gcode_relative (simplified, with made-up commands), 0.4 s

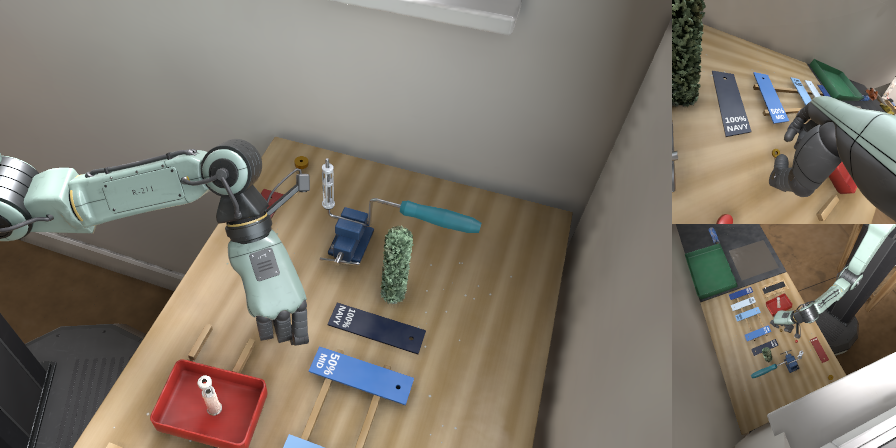R 558 -126 30, 1 0 -100, 32 -95 0, 14, tips 23 33 129, 23 80 131, 8 52 89, -13 48 79. Base. Camera 611 -632 859, 3 64 -76, 100 -6 -1

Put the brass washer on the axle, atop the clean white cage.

G91 G1 X3.3 Y-6.8 Z-0.5 A-0.3 B0.0 C-3.1 S14.4
